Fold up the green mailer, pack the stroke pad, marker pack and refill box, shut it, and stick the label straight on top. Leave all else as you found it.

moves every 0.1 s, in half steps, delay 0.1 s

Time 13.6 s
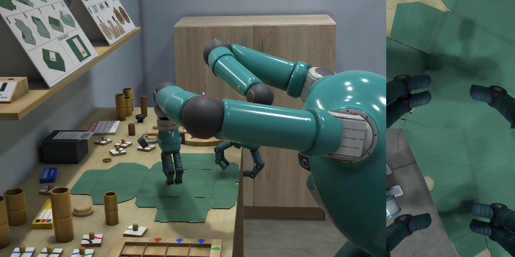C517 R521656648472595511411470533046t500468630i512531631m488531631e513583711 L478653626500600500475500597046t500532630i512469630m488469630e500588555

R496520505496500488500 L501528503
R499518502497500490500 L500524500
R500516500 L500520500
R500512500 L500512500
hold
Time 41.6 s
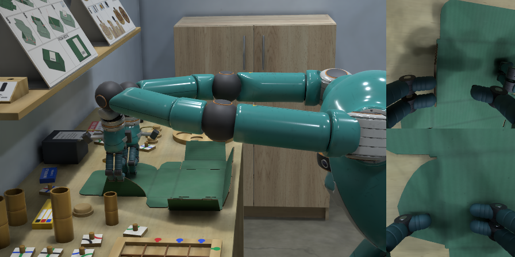C517 R448659666499600503491503400046t500468629i512531630m488531631e518604690 L444646626501597523508477597040t500533629i512476627m488476627e510597578

L496512518520478499500i500494504m500494504
Rm500507503 L492514516528472500500i500493504m500493504
L491514518532470501500i500491504m500491505
L492516521529472502500i500496500m500490505
L495510524526476503500m500493503
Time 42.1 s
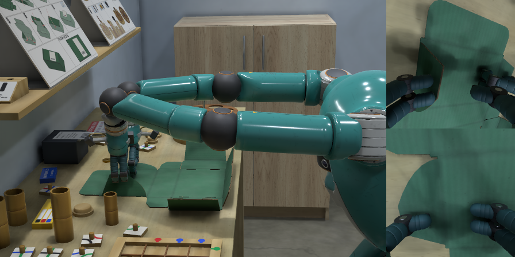C517 R448659666499600503492503400046t500468629i512531631m488531631e518604690 L444647632493590543488457589046t500533629i512469632m488470631e509602565

Ri500508504 L498516523522480504500i500500499e502514460
L499518521516486504500m500498501
L498516516510494502500
L499514515508498501500m500501499
L498518510504500501500m500502499
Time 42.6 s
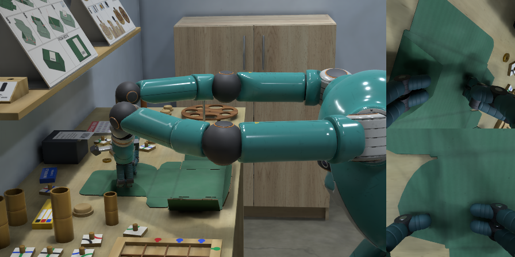C517 R448659666499600503492503400047t500468629i512531631m488531631e518604690 L444650637485583554478444580049t500533629i512469631m488465633e510605558

L498520506m500502498
L496514505m500502499
Lm500502499
L497504501
hold
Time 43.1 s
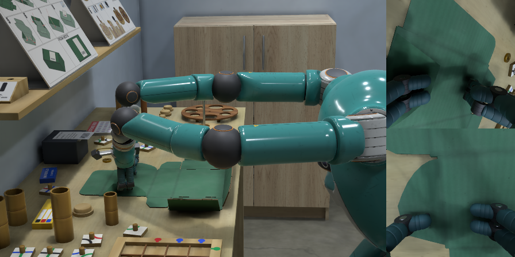C517 R448659666499600503492503400047t500468629i512531631m488531631e518604690 L444653639485582555478443579047t500533629i512469631m488468631e510607559

R501518498 L498506499m500501500
R499502502498500499500 L498514499
R500484511494500500500 L499522497m500501500
R504478536491500501500 L499520497
R505482562489500500500i500497498m500496498e508488576
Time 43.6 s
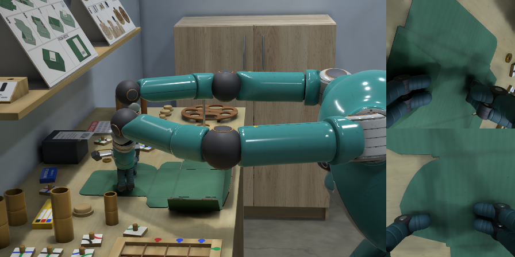C517 R448658666500600500492500400052t500468629i512537634m488537633e518603693 L444654638485582555478443579046t500533629i512469631m488470630e510607558

R504498559489500500500i500494497m500494497 Lm500497502
R501512539491500501500i500493496
R500524517494500500500i500496498 Li500498500m500496502
R499530504t500499501 Li500497501m500496503
R498522493i500499500m500499500 Lm500495503
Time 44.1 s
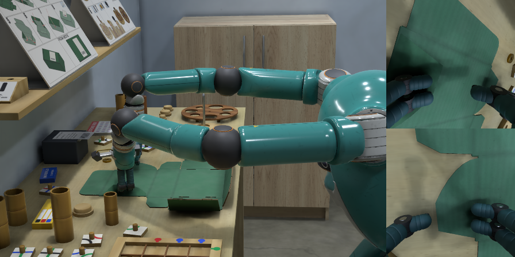C517 R449659678499600491492491401047t500468629i512532631m488532631e520604708 L444654638485583554478444580045t500533629i512470630m488472629e510607559

R497510486t500499500
R496506482t500501500 Lm500494502
R496506482 Lm500494502
R498502489
R499498491 Li500498500
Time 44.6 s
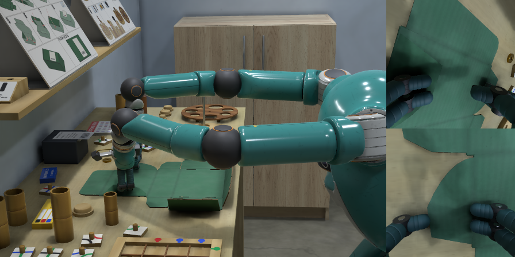C517 R448660675499600492491492401049t500466629i512531631m488531631e519604706 L444654638485583554478444580046t500533629i512469631m488471630e510607559

R498492493494500500500t500504500 Lm500494502
R498486493487500500500 Lm500493503
R499482491485498501500t500506499
R498480489482498502500
R498480489485500501500t500507498
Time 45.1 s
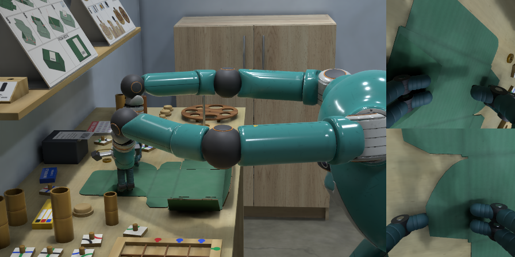C517 R448657675498599485491485402050t500464631i512531631m488531631e520604708 L444654638485583554478444580047t500533629i512468631m488470631e510607559

R499480485491500501500t500508498 Lm500493502
R498482482496498500500t500508497
R497482480t500509497
R498484478498500499500t500509497 Li500501500
R497484473t500509497
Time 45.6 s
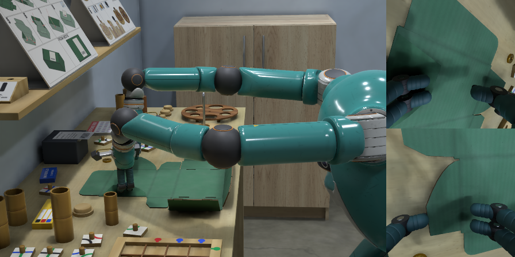C517 R448652673498598478492478403049t500465630i512531631m488531631e520603709 L444654638485583554478444580048t500533629i512467631m488469631e510607559

R497484469t500509498
R497486467496498500500 Li500501500
R496492464t500507500
R497496463t500504502
R497500463t500501503
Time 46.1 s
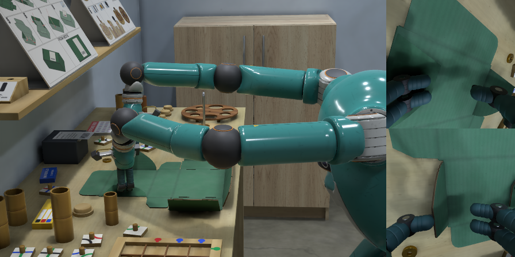C517 R448646667497597477492476403041t500474626i512531631m488531631e519600704 L444654638485583554478444580047t500533629i512468631m488469631e510607559

R498504465496498499500t500499504 Lm500495502
R504508472489490500500t500496504
R510510478481478499500t500494504e505512517
R516512480473472498500t500493504e499516519 Lm500494501
R515508476469472497500t500494502
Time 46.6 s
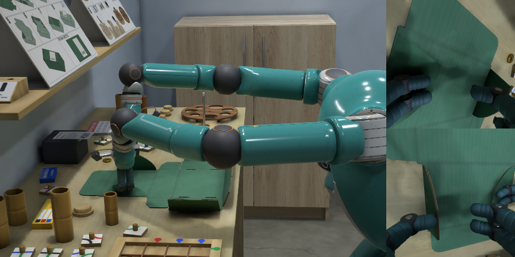C517 R449646659501594467503467406043t500471630i512531631m488531631e519602704 L444654638485583554478444580047t500533629i512469631m488469631e510607559

R514508473472472496500t500496501
R510512472476476495500
R507516475481482495500
R503520480484486496500
R501516485490492498500
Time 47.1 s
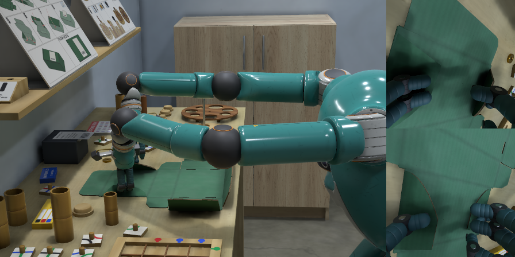C517 R453648653512585449520447417048t500466631i512531631m488531631e518606700 L444654638485583554478444580047t500533629i512469631m488469631e510607559

R498514489494498498500
R497516490
R496516492t500501500 Lm500495502
R497512497
hold
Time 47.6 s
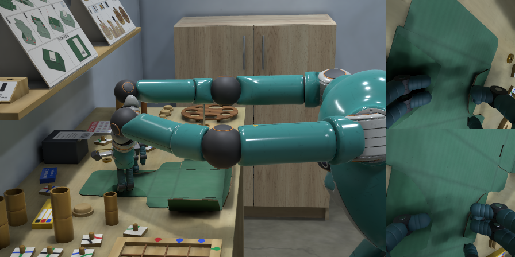C517 R453652650515582445522443421048t500466631i512531631m488531631e518608695 L444654638485583554478444580047t500533629i512469631m488469630e510607559

Rt500501500
R498506499498500499500 Lm500495503
R499500502500502500500 L500514500
R500478517516510504500 L499492491496502499500
R501456537532522506500 L501466479489506496500
R504450557542534507500 L510450461476518495500
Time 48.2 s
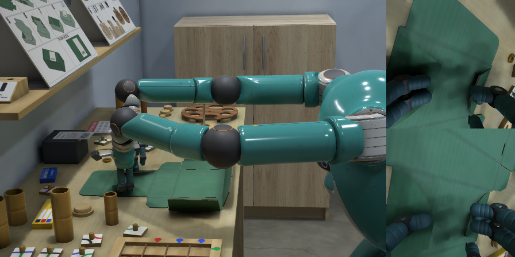C517 R453649652510587452518451415047t500467631i512531631m488531631e519605703 L443652637487585551479447582048t500533629i512469631m488466633e510604560

R511460564545540504500 L521456444463532495500m500499500
R531460543545534500500t500500499e510444529 L526460441457538495500m500502498
R555456512539524493500 L528456447455538496500m500504497
R580460487530512488500 L536444460450528490500
R594474475523504485500t500500499 L539438474449516488500
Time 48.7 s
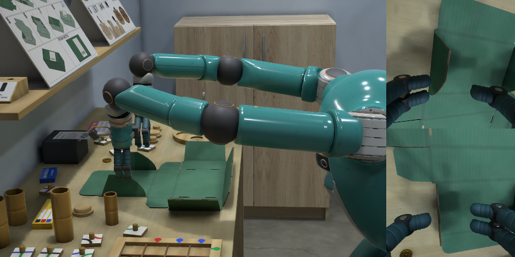C517 R459638663501599485494485401047t500467630i512531631m488531631e522594711 L449641623500597524501476597048t500533629i512469631m488466632e510593567

R597482468514500484500 L527460491467506492500
R597484463508498484500e504486506 L510486497
R596488455502498484500e504488506
R595492450496500482500
R593492451494500481500 L501500503
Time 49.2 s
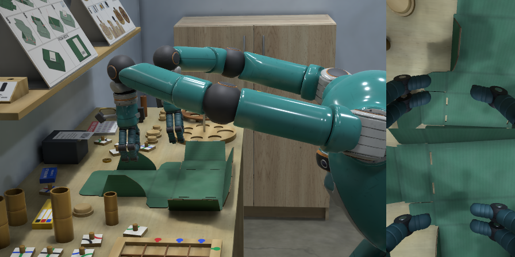C517 R489633653515599497492498400047t500467630i512531631m488531631e523589714 L455633619507600499507500600047t500533629i512469631m488468630e512587577

R585494455494498483500
R554496471
R517498489498500495500
hold
hold
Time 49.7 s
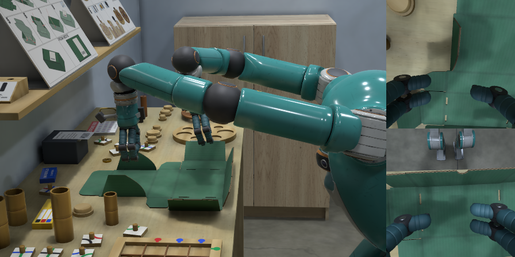C517 R503631645524597494492496400047t500467630i512531631m488531631e523590714 L455633619507600499507500600047t500533629i512469631m488468630e512587577

R500500500
Lt500509505i500491506m500491506
Lt500530509i500468511m500468511
Lt500552505i500443505m500443505
Lt500556494i500440493m500440493
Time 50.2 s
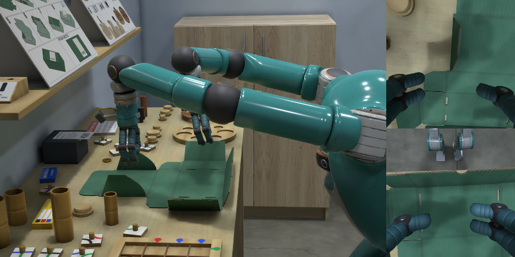C517 R503631645525597494492496400047t500467630i512531631m488531631e523591714 L455633619507600500507500600080t500549637i512451640m488451640e512587577

Lt500543488i500460489m500460489
Lt500523489
Lt500510493i500492494m500492494
Lm500496497
hold
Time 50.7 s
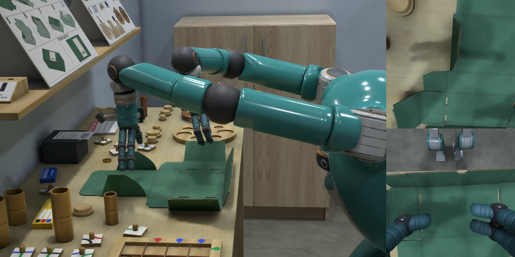C517 R503631645525597494492496400047t500467630i512531631m488531631e523591714 L455633619507600500507500600126t500601627i512400630m488400630e512587577

Rt500491505i500509505m500509505
Rt500469509i500532511m500532511
Rt500448504i500557505m500557505
Rt500443493i500560493m500560493
Ri500540489m500540489
Rt500479491i500518491m500518491
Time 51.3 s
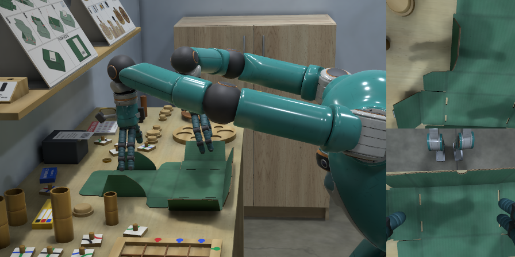C517 R503631645525597494492496400126t500413634i512589637m488589637e523591714 L455633619507600500507500600126t500601626i512400630m488398629e512587577

Rt500490494i500508495m500508495
hold
Rt500504504i500495503m500495503 Lt500496504i500505503m500505503
Rt500512510i500487508m500487508 L500502500t500488510i500513508m500513508
L500504500t500488510i500513508m500513508
